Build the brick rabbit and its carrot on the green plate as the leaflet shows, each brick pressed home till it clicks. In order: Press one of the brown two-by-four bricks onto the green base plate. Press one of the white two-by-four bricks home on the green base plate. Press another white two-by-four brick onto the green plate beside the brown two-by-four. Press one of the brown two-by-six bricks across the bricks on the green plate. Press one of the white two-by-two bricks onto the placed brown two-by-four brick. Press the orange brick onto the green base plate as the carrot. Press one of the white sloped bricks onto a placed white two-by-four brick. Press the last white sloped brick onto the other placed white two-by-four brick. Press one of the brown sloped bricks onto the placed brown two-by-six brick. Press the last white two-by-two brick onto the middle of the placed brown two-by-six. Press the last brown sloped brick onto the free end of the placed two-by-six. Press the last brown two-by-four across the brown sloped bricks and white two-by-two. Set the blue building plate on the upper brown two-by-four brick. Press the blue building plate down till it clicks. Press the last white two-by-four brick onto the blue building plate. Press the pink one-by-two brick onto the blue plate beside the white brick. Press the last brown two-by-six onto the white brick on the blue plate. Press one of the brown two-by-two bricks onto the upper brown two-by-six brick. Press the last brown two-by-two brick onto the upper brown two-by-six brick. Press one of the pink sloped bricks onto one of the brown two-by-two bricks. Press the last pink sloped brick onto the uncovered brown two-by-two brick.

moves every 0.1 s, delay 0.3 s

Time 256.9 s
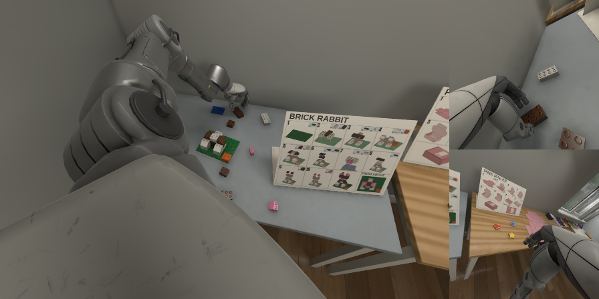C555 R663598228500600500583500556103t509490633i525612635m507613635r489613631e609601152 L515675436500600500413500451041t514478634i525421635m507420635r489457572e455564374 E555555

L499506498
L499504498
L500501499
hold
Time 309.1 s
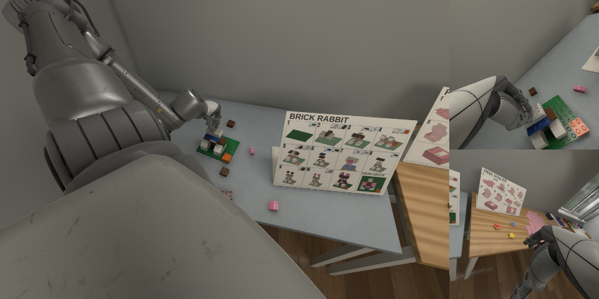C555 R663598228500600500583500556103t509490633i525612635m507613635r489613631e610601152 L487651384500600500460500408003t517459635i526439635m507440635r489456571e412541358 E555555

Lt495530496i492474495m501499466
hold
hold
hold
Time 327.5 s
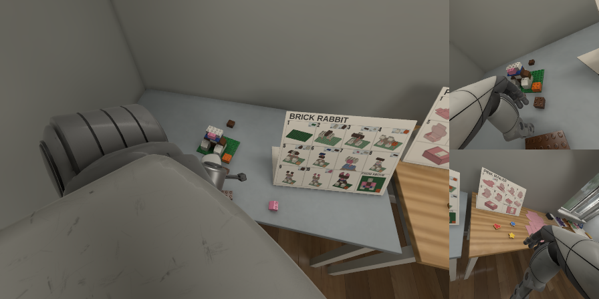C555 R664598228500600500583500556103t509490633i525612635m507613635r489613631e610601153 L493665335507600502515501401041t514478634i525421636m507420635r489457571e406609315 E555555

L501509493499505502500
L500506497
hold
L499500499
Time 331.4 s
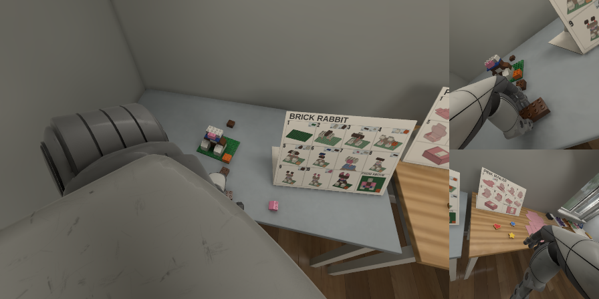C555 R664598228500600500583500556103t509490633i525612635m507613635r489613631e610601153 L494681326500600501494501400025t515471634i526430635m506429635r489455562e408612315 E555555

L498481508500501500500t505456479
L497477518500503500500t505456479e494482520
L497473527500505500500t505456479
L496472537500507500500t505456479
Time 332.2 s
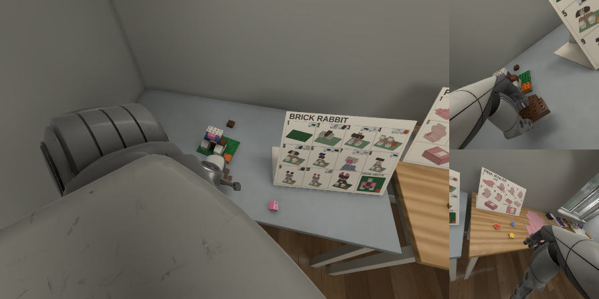C555 R664598228500600500583500556103t509490633i525612635m507613635r489613631e609602153 L493665341500600500484500401025t515471634i527430635m507429635r489453560e403597328 E555555

L495471545500508500500t505456479e495440529
L494470545501508500500t505456479e499437526
L495471545501508500500t505456479
L495472544501508500500t505456479
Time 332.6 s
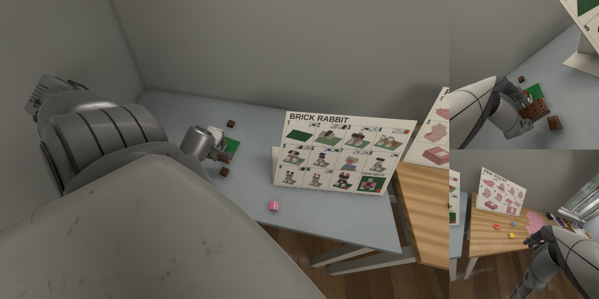C555 R663598228500600500583500556103t509490633i525612635m507613635r489613631e610601152 L491654360500600499473499404025t515471634i527430635m507429635r489453560e401573342 E555555

L495474542500508500500t505456479
L495482535501506500500t505456479
L496493527501505500500t505456479
L497507516t505456479
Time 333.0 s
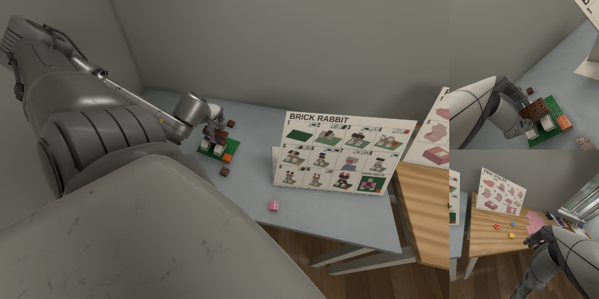C555 R663598228500600500583500556103t509490633i525612635m507613635r489613631e610601152 L489643378500600499462499408025t515471634i527430635m507429635r489453560e402548350 E555555

Re500500500 L498516507t505456479e500519500
L500521501t505456479
L500520499t505456479
L500515499t505456479
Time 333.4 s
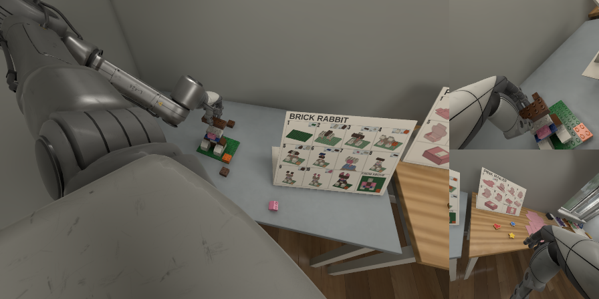C555 R663598228500600500583500556103t509490633i525612635m507613635r489613631e610601152 L488644386500600500458500409025t515471634i527430635m507429635r489453560e403546351 E555555

L499508499t506456479
L499503498t506456479
Lt506456479
Lt506456479
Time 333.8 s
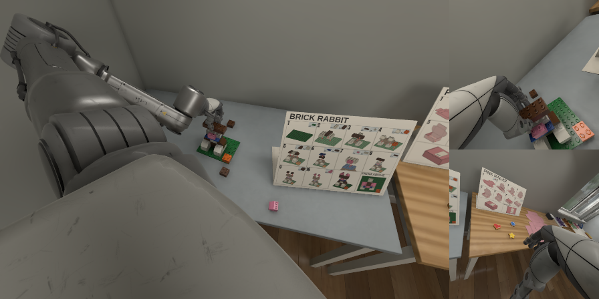C555 R663598228500600500583500556103t509490633i525612635m507613635r489613631e610601152 L489651386500600500458500409025t515471634i527430635m507429635r489453560e403554350 E555555

Lt506456479
Lt506456479
Lt506456480
Lt506456480
Lt506456479
Lt506456479
Lt506456479
Lt506456479
L499498499t506456479i495524490
Lt506456480
Lt506456480
Lt506456479
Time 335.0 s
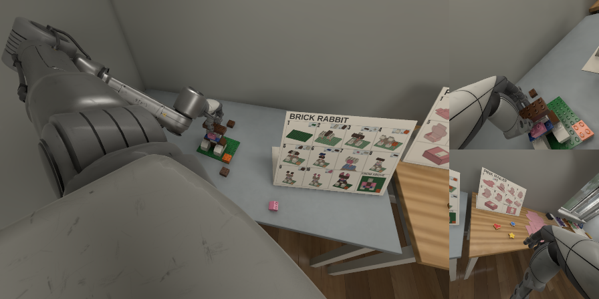C555 R663598228500600500583500556103t509490633i525612635m507613635r489613631e610601152 L489651386500600500458500409025t515471634i526430635m507429635r489453560e403555349 E555555

Lt506456480
L500500499t505456480
L499502498500499499500t505456480
L499503498t505456480
L499503499t505456480
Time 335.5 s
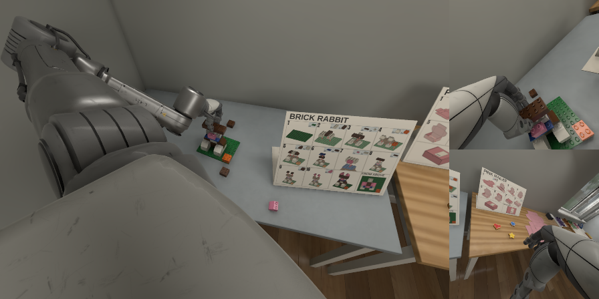C555 R663598228500600500583500556103t509490633i525612635m507613635r489613631e610601152 L489651386500600500458500409025t515471634i523429635m506429635r489453560e403555350 E555555

L499502500t505456480
L499500501t505456480
Lt505456480
L501500499t504456480
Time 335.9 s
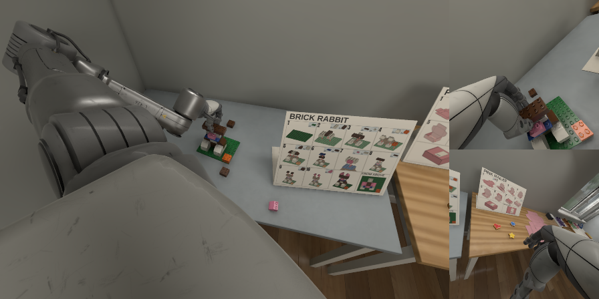C555 R663598228500600500583500556103t509490633i525612635m507613635r489613631e610601152 L489652386501600500459500409025t515471634i523430635m506430635r489453560e402557349 E555555

L501500497t504456480
L499500496t504456480
L497501497t504456480
L497501499t504456480
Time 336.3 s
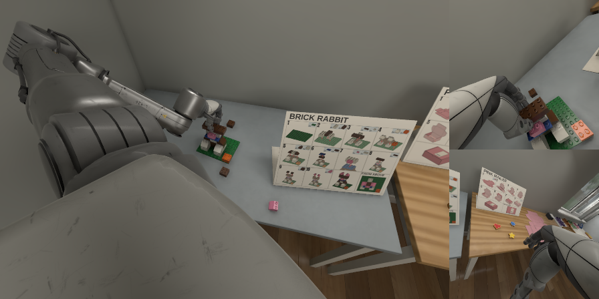C555 R663598228500600500583500556103t509490633i525612635m507613635r489613631e610601152 L489652386501600500459500409025t515471634i523430635m506429635r489453560e402557349 E555555

L498502501t504456480
L499505500t503456480
L500507499t503456480i499524491
L500510499t503456480m499519491
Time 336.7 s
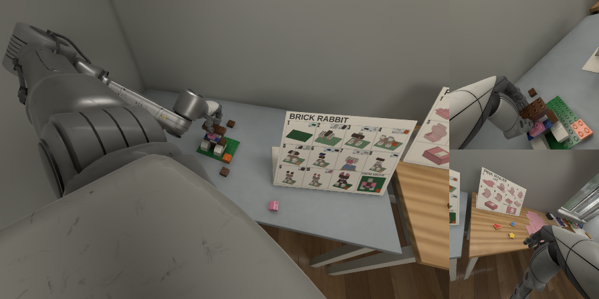C555 R663598228500600500583500556103t509490633i525612635m507613635r489613631e609601152 L488653386501600500459501409025t515471634i523430635m506430635r489453560e402557349 E555555

L499512500t503456480
L499514500t506455479m500520491
L499513499t506455479i498523491
Lt506455479
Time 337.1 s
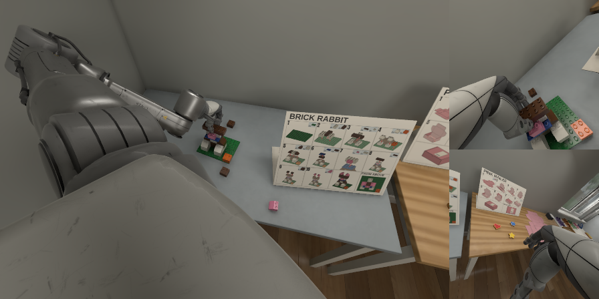C555 R664598228500600500583500556103t509490633i525612635m507613635r489613631e610602153 L489653386501600501458501409025t515471634i524430635m506430634r489453560e402559349 E555555

L499511499t506455479m498519492
L499508499499500500500t506455479
L499505499t506455479
L499503499t506455479
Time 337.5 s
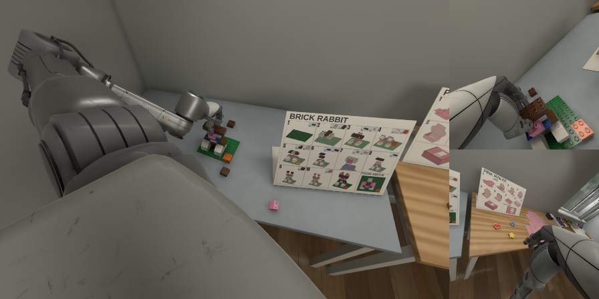C555 R664598228500600500583500556103t509490633i525612635m507613635r489613631e610602154 L489654387501600501459501409024t515471634i525431635m508430634r489453560e403560349 E555555

L499502499t506455479
Lt506455479
L500502499t506455479
Lt506455479
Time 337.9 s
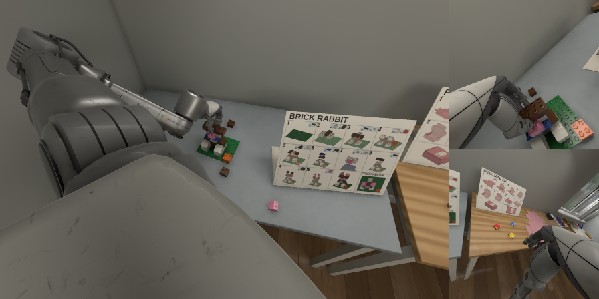C555 R664598228500600500583500556103t509490633i525612635m507613635r489613631e610601153 L488654386501600500459501409025t515472634i525431635m506430634r489453560e402559349 E555555

Lt506455479
Lt502475492i498512496m500510496
L499501499t500501500i500501500m500501500
Li500499500m500499500
hold
Lt500499500i500499500m500499500
Lt500500499i500499500m500499500
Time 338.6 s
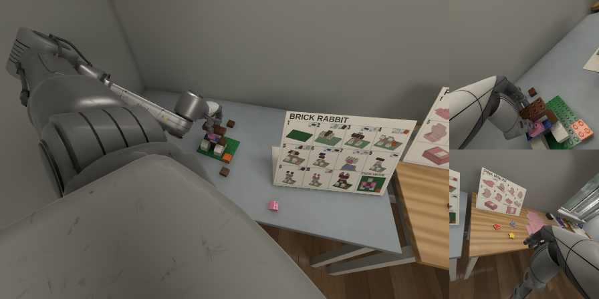C555 R664598228500600500583500556103t509490633i525612635m507613635r489613631e610601153 L488654386501600500459501409027t515473634i525430635m506430634r489453560e402559348 E555555

Lt499504499i500495500m500495500
L500499499t499507500i500491500m500490501r500502505
Lt499505500i500493500m500492500r500503507
Lt500501500i500497500m501497500r500503507
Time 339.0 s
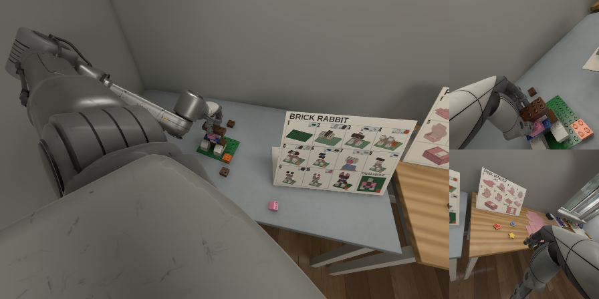C555 R663598228500600500583500556103t509490633i525612635m507613635r489613631e610601152 L488654386501600500459500409032t514475634i525427635m506427634r489453560e402559348 E555555

Lt500499500m501501500r500501505
Lr500500504
L500498499
Lt500499500
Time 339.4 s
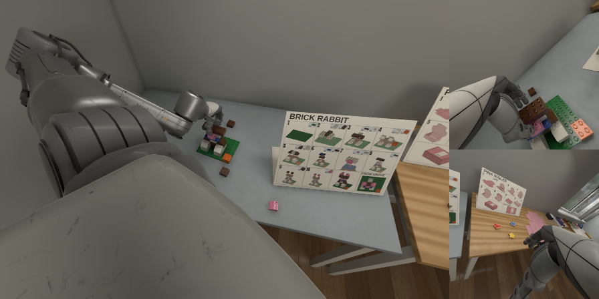C555 R663598228500600500583500556103t509490633i525612635m507613635r489613631e610601152 L488654386501600500459500409043t514479634i526420635m507420635r489457569e402559348 E555555

L499496499
L499493499
L499486499e503484505
L499478499e504473507
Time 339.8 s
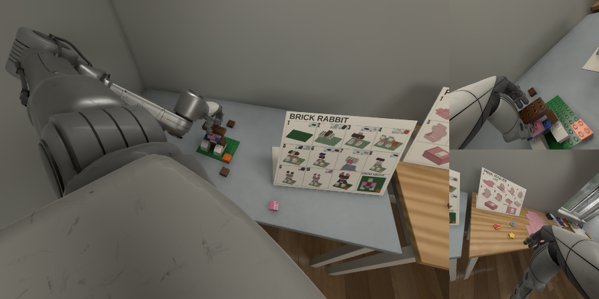C555 R663598228500600500583500556103t509490633i525612635m507613635r489613631e610601152 L488654386501600500459500409042t514479634i526420635m507420635r489456571e402559348 E555555

L499471499e505464508
L500467500500501500500
L501471501500503500500
L503479503500507500500
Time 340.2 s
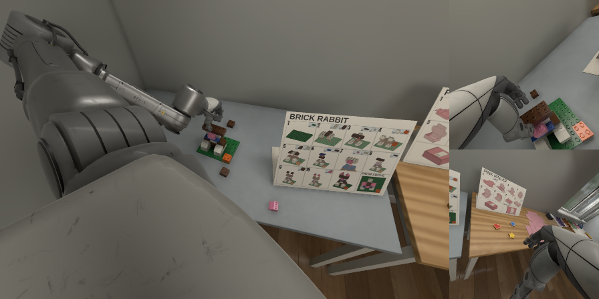C555 R663598228500600500583500556103t509490633i525612635m507613635r489613631e610602152 L488648386501600500459500409042t514478634i526420635m507420635r489456571e402553350 E555555

L504491506500511500500
L505501510500515500500
L506508512500518500500
L506511512500519500500
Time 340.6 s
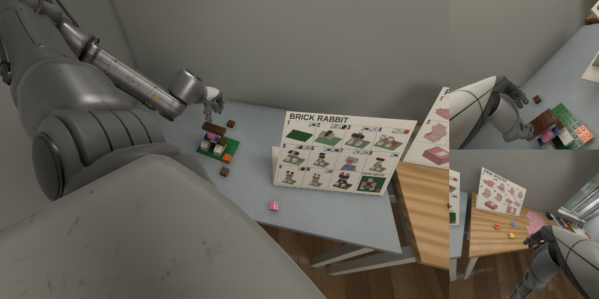C555 R663598228500600500583500556103t509490633i525612635m507613635r489613631e609601152 L489637387501600500451500413042t514478634i526420635m507420635r489456571e405535352 E555555

L507511512500519500500
L507512511500519500500
L507512511500519499500
L507512511500519499500
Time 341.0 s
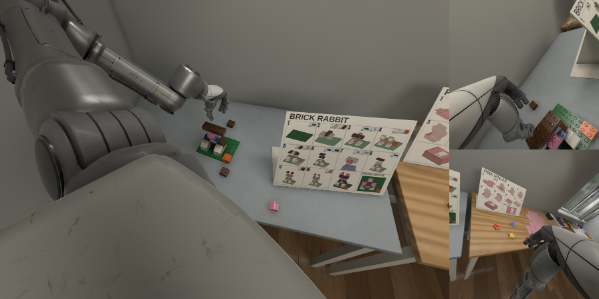C555 R663598228500600500583500556103t509490633i525612635m507613635r489613631e610601152 L492642392500600500430500429042t514478634i526420635m507420635r489456571e407538354 E555555

L507512512500519500500
L507512512500519500500
L507511512500519500500
L507511511500519500500
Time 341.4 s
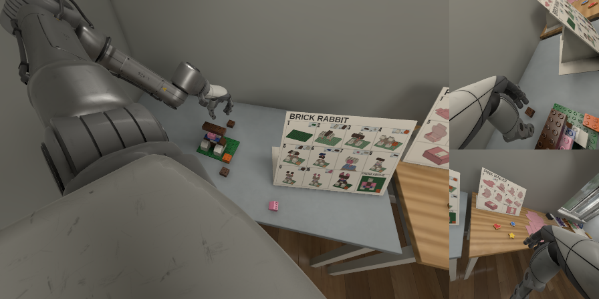C555 R663598228500600500583500556103t509490633i525612635m507613635r489613631e610601152 L496647398500600499413500450042t514478634i526420635m507420635r489456571e412542357 E555555

L507511512500519500500
L507511512500519500500
L506512511500519500500e525514514
L506512511500519500500e523520512
